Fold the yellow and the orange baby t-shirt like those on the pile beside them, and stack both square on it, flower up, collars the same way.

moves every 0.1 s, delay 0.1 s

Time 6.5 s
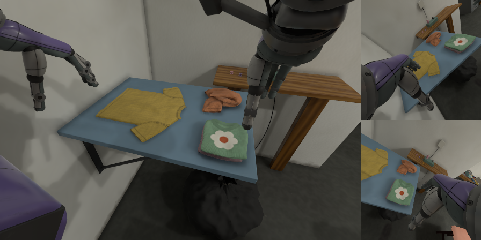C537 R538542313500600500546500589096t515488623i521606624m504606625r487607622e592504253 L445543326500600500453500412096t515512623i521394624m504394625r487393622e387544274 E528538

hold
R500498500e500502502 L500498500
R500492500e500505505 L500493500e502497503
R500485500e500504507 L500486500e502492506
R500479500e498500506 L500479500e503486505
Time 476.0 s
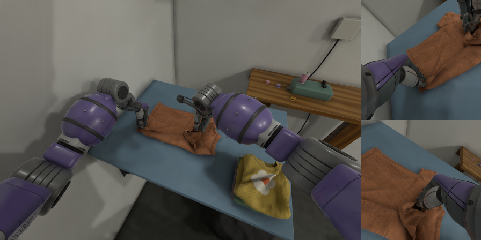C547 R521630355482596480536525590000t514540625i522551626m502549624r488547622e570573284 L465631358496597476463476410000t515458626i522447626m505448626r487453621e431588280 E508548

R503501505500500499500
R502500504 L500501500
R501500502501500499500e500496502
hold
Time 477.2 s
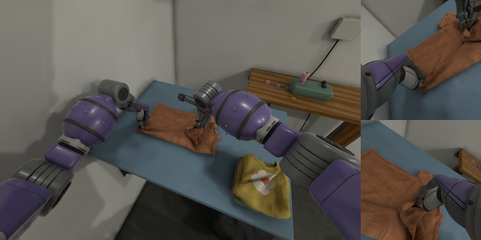C547 R523631358483597481536524590012t515535623i522561626m503563625r486566623e568571285 L465631359497597478463478410012t515464624i521438626m504436625r487434623e431588280 E508548

R501499503t500491500i499508499m501507500r501504498 L501500503t500510500i500493499m500494500r501495499
R502499503t500499500i500501500 L501500503t500502500i500499500
R502499503 L501500503501500500500
R501499503501499499500r500501500 L502500503
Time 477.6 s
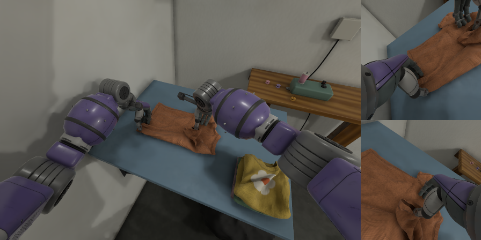C547 R523630360484597481536524590038t515520624i521574625m504573625r488573621e568570286 L466631361497597478463478410038t515480624i521427625m504427625r488427622e432588281 E508548

L502500503
R501499502 L502500504
R501499503 L501500504
R501498504501500499500 L501500505
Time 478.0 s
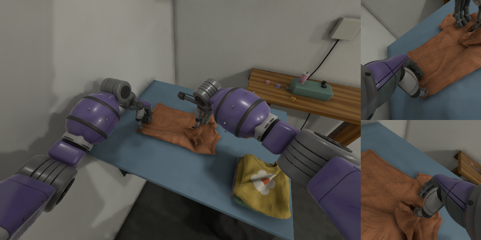C547 R524630361485597482536523591037t515521624i521573626m504573625r488573621e567570286 L467632362497598478463479409037t515480624i521427625m504427625r488427622e433587282 E508548

R501496505 L502499506501500500500
R502495506502499499500 L503500508
R503494506502499499500 L503500509501500499500
R503494506503499499500 L504500510501500499500
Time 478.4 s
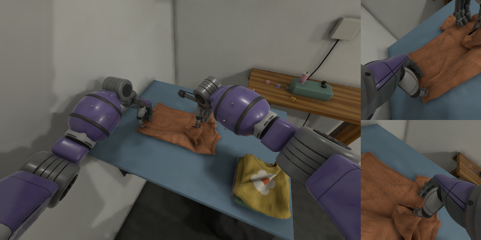C547 R525628363486598483535520591037t515521624i521573626m504573625r488573621e567569287 L468631365497598479463480409037t515480624i521427625m504427625r488427622e435586284 E508548

R503492507504499499500 L505499512502500499500
R503492506504498499500 L505500512
R503492506505498498500 L505499513502500500500
R503492506506498498500 L505498513503500499500
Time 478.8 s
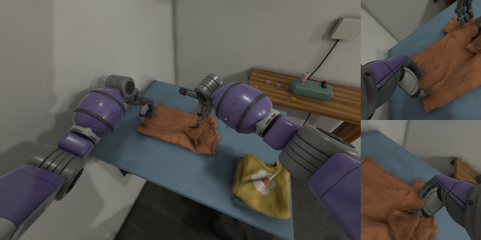C547 R526625366488599488534515593037t515521624i521573626m504573625r488573621e568568287 L469631370498598481463482409037t515480624i521427625m504427625r488427622e438584288 E508548

R503491506506497498500 L505496514504500499500
R503492505505497498500 L505494513504500498500
R502493504505497498500 L505492512504500498500
R502493504506496498500 L505490510504499498500
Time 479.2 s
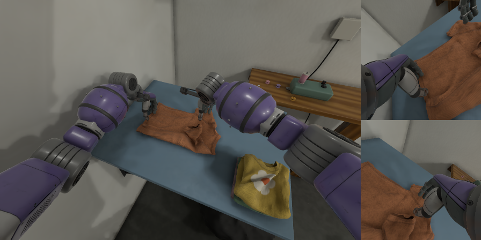C547 R527622368492600496531506595037t515521624i521573626m504573625r488573621e571568287 L472630375500599486462487408037t515479624i521427625m504427625r488427622e441582290 E508548

R503493503505496499500 L504490509505499499500
R503494502504496499500 L503490507505499498500
R502495502504497499500 L502489505504500498500
R501495502504497499500 L501490504504500498500
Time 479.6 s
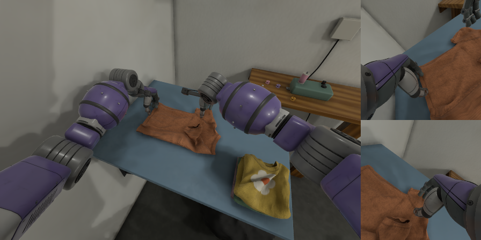C547 R528619370494600502525499597037t515521624i521573626m504573625r488573621e574568286 L473625379503600492463494407037t515480624i521427625m504427625r488427622e441582290 E508548

R501495501504497499500 L501490503504499499500
R501496501503497499500 L501491502503499499500
R501498500502498499500 L501492502502500499500
R500499500501499500500 L500495501501500499500
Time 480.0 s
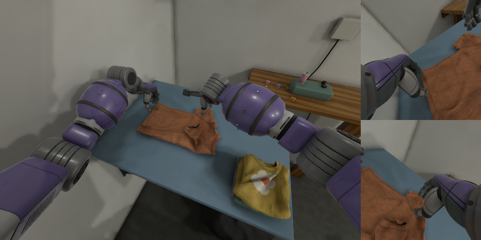C547 R529617370495600507521494598037t515521624i521573626m504573625r488573621e576568285 L474621381504600497464499407037t515480624i521427625m504427625r488427622e440582290 E508548

hold
L500500500
hold
R501500500 L501500500
R503500499 L503500499 B501500501
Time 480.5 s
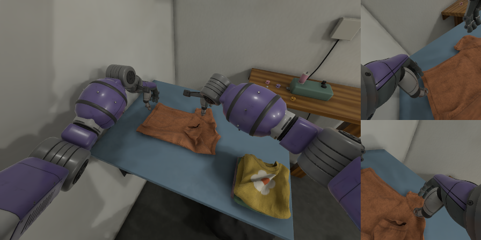C547 R529617370495600508521493598037t515521624i521573626m504573625r488573621e576568285 L474620381505600498464500407037t515480624i521427625m504427625r488427622e440582290 E508548

R505500496 L506500497500501500500 B503501504
R508500493500501500500e511499496 L509501496 B505501507
R511500490500502500500e514499495 L511501494500502500500 B508501510
R514500488500503500500 L515500492500503500500 B510502513
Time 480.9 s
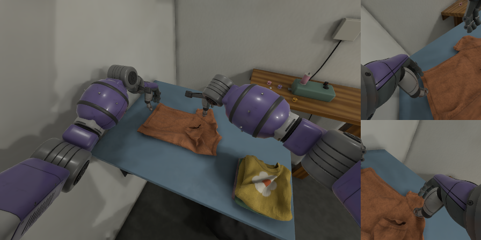C547 R531617368495600508522493597037t515521624i521573626m504573625r488573621e580568284 L477621380505600498463500407037t515480624i521427625m504427625r488427622e440583289 E508548

R517501485500503500500 L518500491500503500500 B512502515
R518501483500504500500 L520501490500503500500 B513503517
R520500481500504500500 L521501488500504500500 B514503519
R521500479499504500500 L523500486500504500500 B515503520
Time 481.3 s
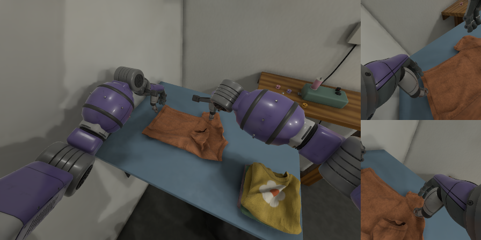C547 R538617362495599509527493596037t515521624i521573626m504573625r488573621e588569279 L484620375505600498459500409037t515480624i521427625m504427625r488427622e442586288 E508548

R521500479499504500500 L523500486500504500500 B516503520
R521500478500504500500 L524500485500504500500 B516503521
R520501479500504500500e521498484 L523500486500504500500 B516503521
R520500477500504500500 L523500485500504500500 B515503520
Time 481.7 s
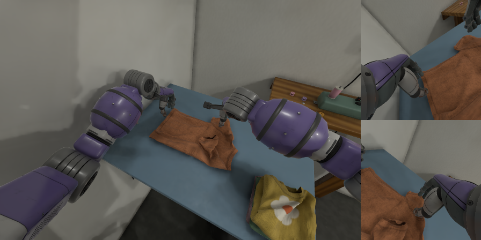C547 R547617353495599509532493594037t515521624i521573626m504573625r488573621e597570273 L494620369505600498454500411037t515480624i521427625m504427625r488427622e445588286 E508548

R518500479499504500500 L521500486499504500500 B514503518
R517500480499503500500 L519500486499504500500 B514503518
R515500482500503500500 L516499488500503500500 B512503516
R513500485500503500500 L514501490500503500500 B510502514
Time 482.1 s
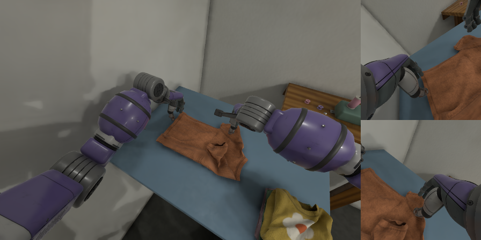C547 R555617344496600509537493593037t515521624i521573626m504573625r488573621e604569265 L502620364504600497449500414037t515480624i521427625m504427625r488427622e448590284 E508548

R509500488 L511500491 B508501511
R507500490500501500500 L509499493500502500500 B507501508
R505500494500501500500 L506500496 B504501505
hold
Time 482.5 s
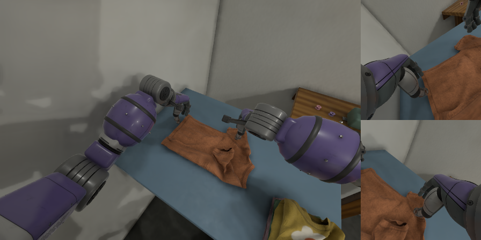C547 R558617340496599509539493592037t515521624i521573626m504573625r488573621e607569261 L507620361504600497446500416037t515479624i521427625m504427625r488427622e449591284 E508548

hold
R500500499 L500500499
hold
hold
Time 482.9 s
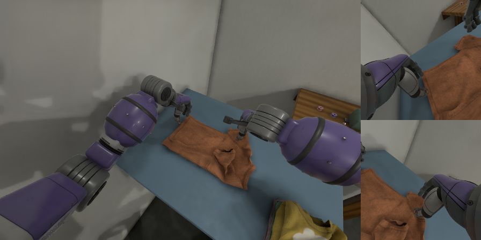C547 R559617339496599509540493592037t515521624i521573626m504573625r488573621e607569261 L507620360504600497446500416037t515480624i521427625m504427625r488427622e449591283 E508548

R500500500
hold
hold
R502500503t500494500i500506500m500505500r500506500 L502500503t500505500i500495500m500495500r500495500
R505500506499499500500t500492500i500508500m500507500r500508500 L504500505t500507500i500492500m500493500r500492500
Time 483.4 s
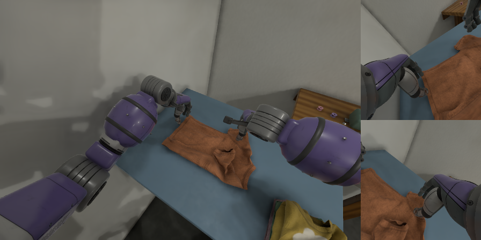C547 R559617339496600509539493592037t515521624i521573626m504573625r488573621e607569261 L507621360504600497446500416037t515480624i521427625m504427625r488426622e450591284 E508548

R507501509499498500500 L506500507500499500500
R508501510498498500500 L507500508e504493508
R508502510498497500500 L508501510500499500500i500499500e503490511
R509503511498497500500 L507501511500498500500t500501500m500499500e504490511
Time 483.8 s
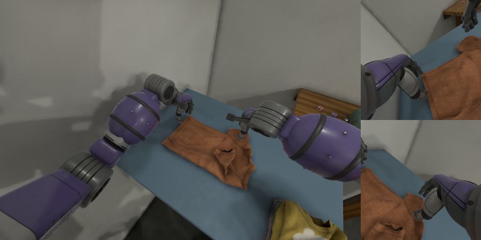C547 R562617343496600507537495593052t515513624i521580626m504580625r487581621e607568262 L510621363504600497447500415051t515486624i521419625m504420625r488419622e452588287 E508548

R510505512498497500500 L508502511499498500500
R510504513498497501500 L508502511
R510505513498497501500 L508502511500498501500
R509506513498497500500 L508502511500498501500
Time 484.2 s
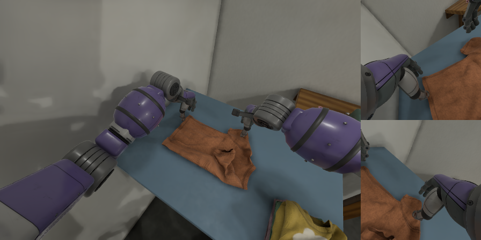C547 R566619348495600503533498594052t515513624i521580626m504580625r487581621e607567263 L513622368504600496449499414052t515487624i521419625m504419625r488419622e456585290 E508548

R508507513498497500500 L508504511
R508507512498497501500 L507505511499499500500
R508508511498498501500 L506507509
R507509510498498500500 L506508508499499501500
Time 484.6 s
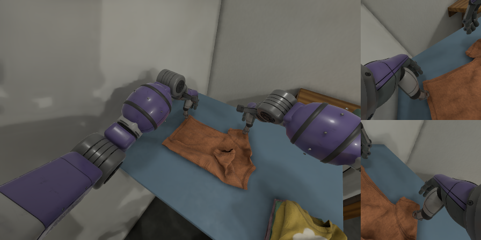C547 R569622353494600500529502596052t515513624i521580626m504580625r487581621e605566265 L516623372503600495451497413052t515487624i521419625m504419625r488419622e461581293 E508548

R506510508498498500500 L504510507
R505509507 L504508506499499501500
R504508506499499501500 L503508504
R503507505 L503506504
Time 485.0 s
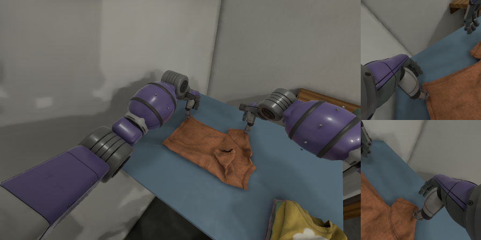C547 R571626356494600497527504596052t515513624i521580626m504580625r487581621e603567267 L518627375502600493452495413052t515487624i521419625m504419625r488419622e465578295 E508548

R502504503499499500500 L501504503500500500500
hold
hold
hold
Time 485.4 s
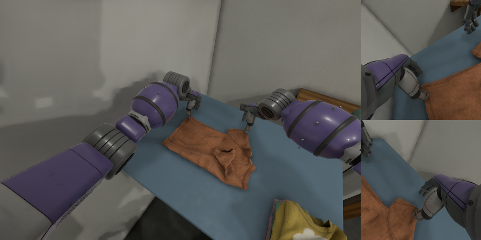C547 R572627357494600496526506597052t515513624i521580626m504580625r487581621e603567268 L518628376502600493452495413052t515487624i521419625m504419625r488419622e466578295 E508548

R500503500 L500503500
R499506500 L500505501
R498509500 L501508501
R498510500500500499500 L501508501
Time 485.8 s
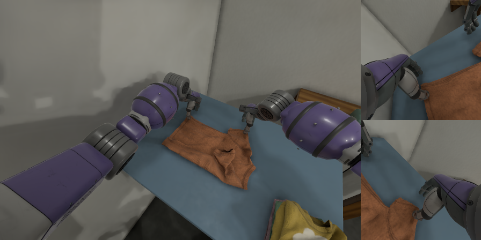C547 R572630357494600496526505597052t515513624i521580626m504580625r487581621e602568268 L518630376502600493452495413052t515487624i521419625m504419625r488419622e467577295 E508548

R498510499 L500509501
R497510499500500499500 L500509501
R498509500 L500508501
R498507500 L500506501
